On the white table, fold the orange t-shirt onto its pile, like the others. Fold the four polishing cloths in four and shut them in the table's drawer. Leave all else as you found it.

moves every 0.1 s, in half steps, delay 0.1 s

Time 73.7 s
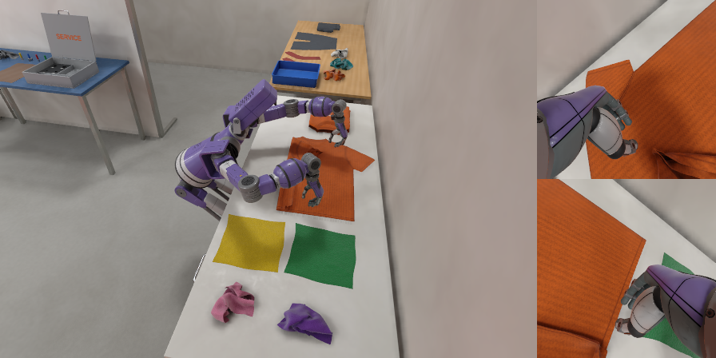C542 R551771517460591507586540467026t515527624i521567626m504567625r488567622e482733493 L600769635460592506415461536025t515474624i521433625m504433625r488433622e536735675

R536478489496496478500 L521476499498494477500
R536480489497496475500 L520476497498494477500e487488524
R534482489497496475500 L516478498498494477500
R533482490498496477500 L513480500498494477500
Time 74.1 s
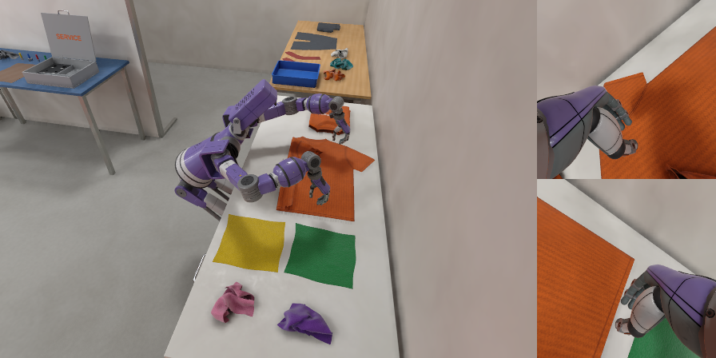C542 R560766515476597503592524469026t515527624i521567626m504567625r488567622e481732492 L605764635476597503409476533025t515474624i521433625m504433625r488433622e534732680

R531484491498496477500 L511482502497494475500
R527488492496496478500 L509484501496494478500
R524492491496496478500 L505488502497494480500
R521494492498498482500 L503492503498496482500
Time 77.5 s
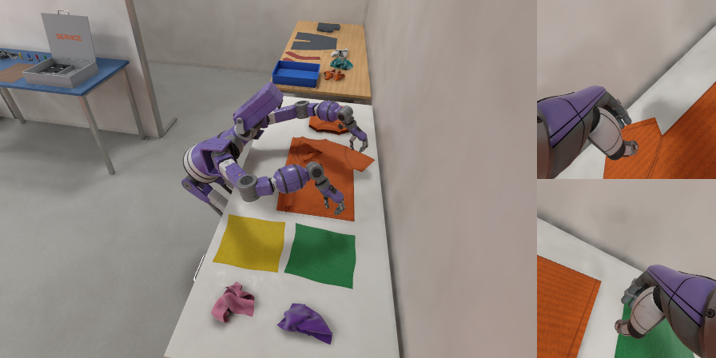C542 R578767499501600500591499458030t515525624i521569626m504569625r488570622e482735497 L629766613501600499409501541030t515476624i521431625m504431625r488430622e553737672

R546522515499498496500 L527526509499496498500
R544524516 L526526507
R542524515499498498500 L528528507499498498500
R540526515501496497500 L527528505501498497500
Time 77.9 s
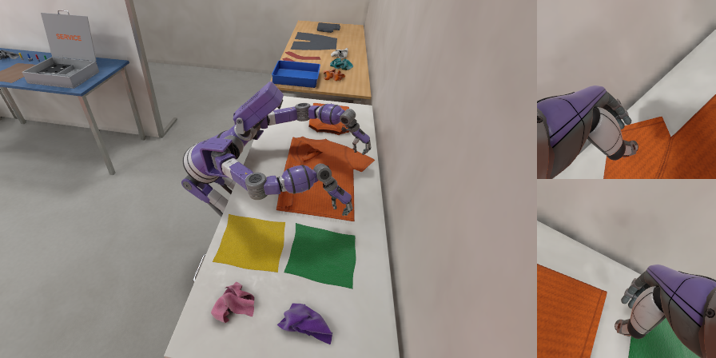C542 R588772502502600499591498460030t515525624i521569626m504569625r488570622e490737502 L635772614502600499408502539030t515476624i521431625m504431625r488430622e554739669

R538528516 L525528506501496497500
R535528515499498498500 L525530504
R533532515 L527534503499498498500
R532536516 L526536501499498498500
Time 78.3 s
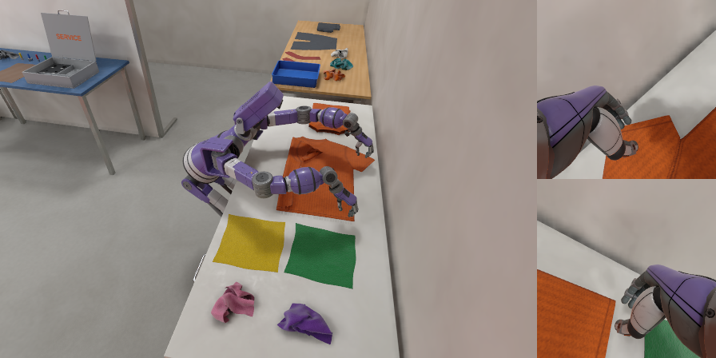C542 R595778505503600499592497461030t515525624i521569626m504569625r488570622e497740507 L641778615503600499407503537030t515476624i521431625m504431625r488430622e555742665

R527536516 L522538501500498500500
R522536513 L519534499500498500500
R516526509 L515528499500498500500
R511520507 L511518500
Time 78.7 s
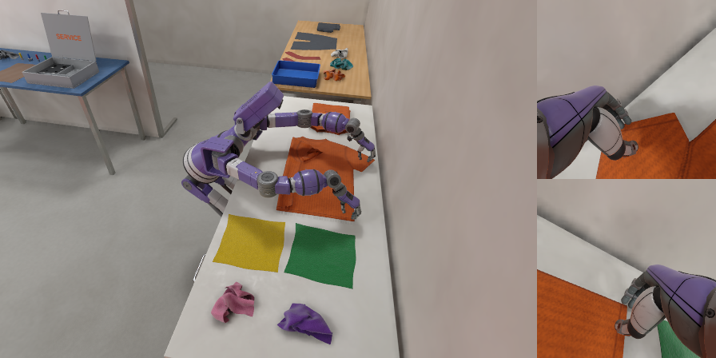C542 R600785508503600499592497461030t515525624i521569626m504569625r488570622e501743511 L645785615503600499407503536030t515476624i521431625m504431625r488430622e555745660

L504510500
hold
L500500500
hold
R500500500
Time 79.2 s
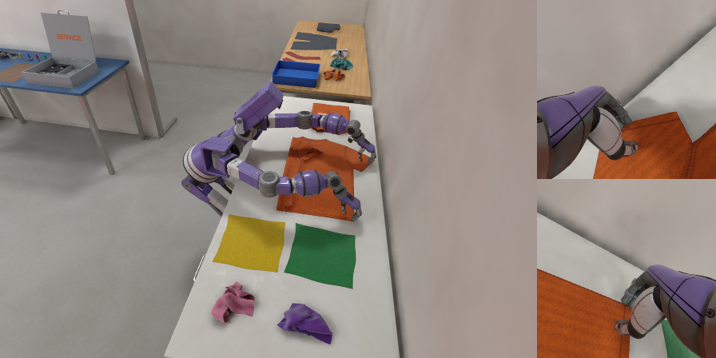C542 R601787508503600499592497461030t515525624i521569626m504569625r488570622e502744512 L645787615503600499407503536030t515476624i521431625m504431625r488430622e556746659

R500502500 L500502500
R500506500 L500504500
R500508500 L500506500
R500506500 L500506500
R500506500 L500506500
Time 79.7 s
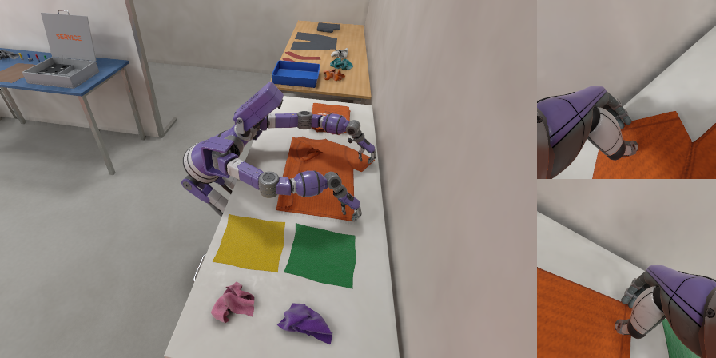C542 R601788508503600499592497461030t515525624i521569626m504569625r488570622e502744512 L645788615503600499407503536030t515476624i521431625m504431625r488430622e556747659

R500506500 L500506500
hold
hold
hold
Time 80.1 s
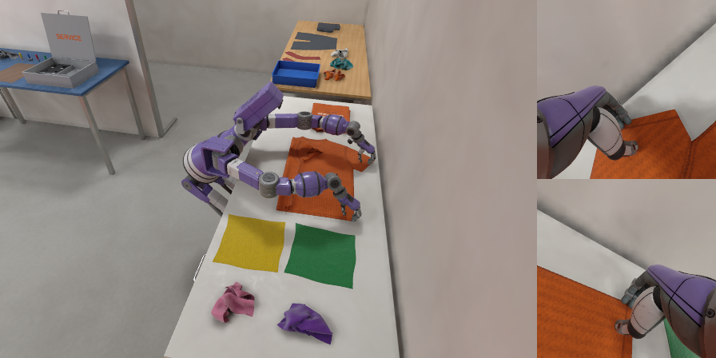C542 R601789508503600499592497461030t515525624i521569626m504569625r488570622e502745512 L645789615503600499407503536030t515476624i521431625m504431625r488430622e556747659

R500502500 L502500499
R500504500 L502504499
R500506500 L500506500
R500506500 L500506500
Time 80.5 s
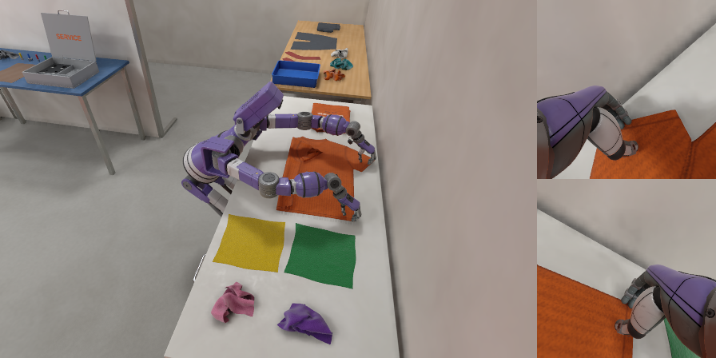C542 R601789508503600499592497461030t515525624i521569626m504569625r488570622e502745511 L646789615503600499407503536030t515476624i521431625m504431625r488430622e556747659

R500506500 L500506500
R500508500 L500506500
L500506500
Rt500499501 L500508500t500501501
Lr500501500
